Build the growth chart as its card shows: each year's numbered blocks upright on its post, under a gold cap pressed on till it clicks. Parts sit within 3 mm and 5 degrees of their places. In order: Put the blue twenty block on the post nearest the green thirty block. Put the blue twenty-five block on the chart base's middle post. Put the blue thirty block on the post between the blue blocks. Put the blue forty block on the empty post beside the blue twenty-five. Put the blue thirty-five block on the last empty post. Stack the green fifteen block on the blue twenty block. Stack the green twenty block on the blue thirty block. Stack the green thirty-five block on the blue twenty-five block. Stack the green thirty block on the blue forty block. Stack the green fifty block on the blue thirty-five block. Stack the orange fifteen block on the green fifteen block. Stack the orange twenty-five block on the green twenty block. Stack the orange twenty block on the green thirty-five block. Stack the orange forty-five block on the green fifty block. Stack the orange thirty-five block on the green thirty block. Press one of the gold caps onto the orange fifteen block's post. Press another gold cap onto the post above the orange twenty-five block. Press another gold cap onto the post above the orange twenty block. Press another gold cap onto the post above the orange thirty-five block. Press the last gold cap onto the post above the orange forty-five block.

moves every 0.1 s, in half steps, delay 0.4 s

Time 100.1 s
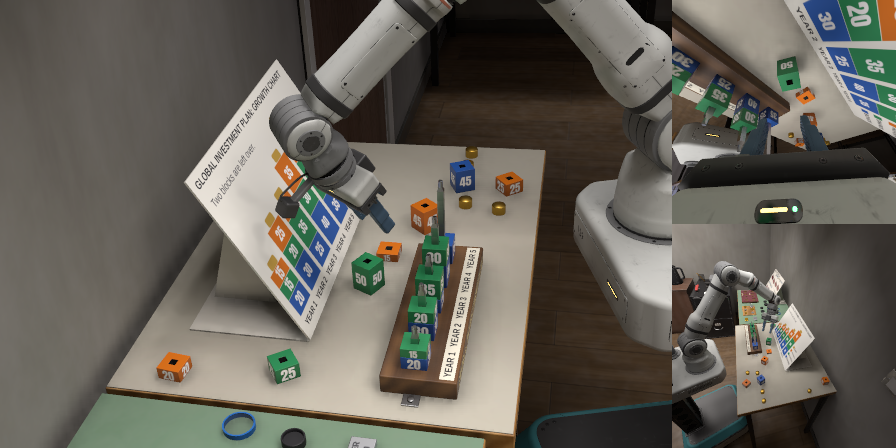C533 R502690535538586533433501575046e554585534

hold
hold
hold
R502520501
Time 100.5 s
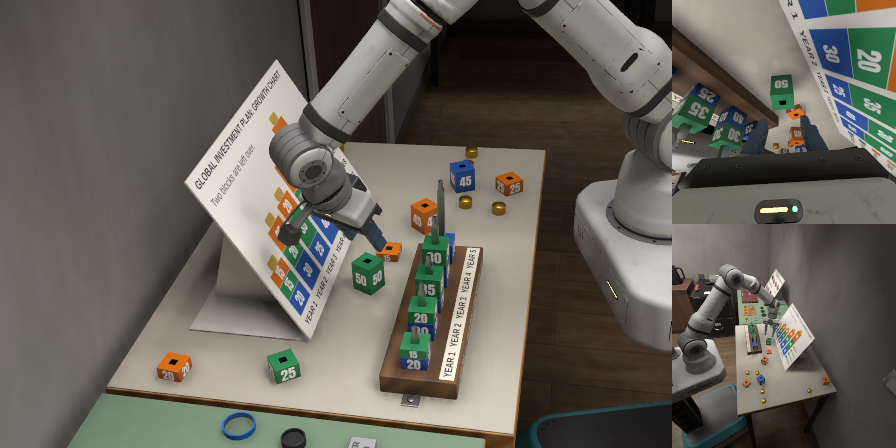C533 R498698537533587537425501566046e549589532

R503540499500498500500
R503554499
R500550500
R502538501
R500522500
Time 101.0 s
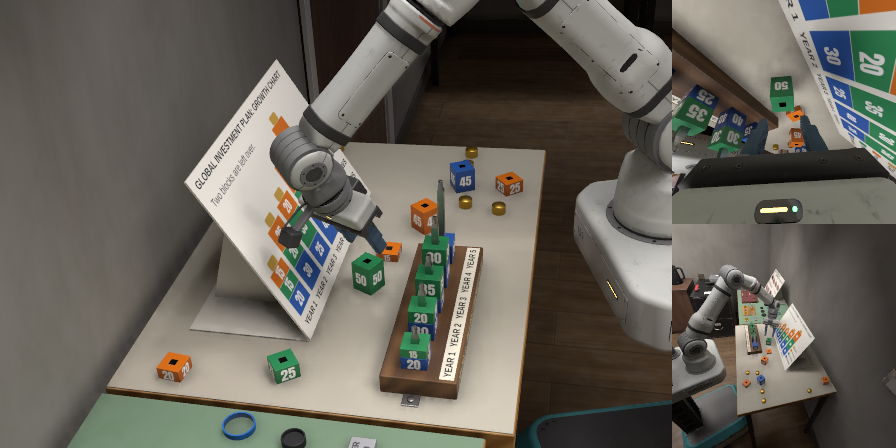C533 R498700537533587537425500566046e548590531

R500508500
hold
hold
R500500500499500502460
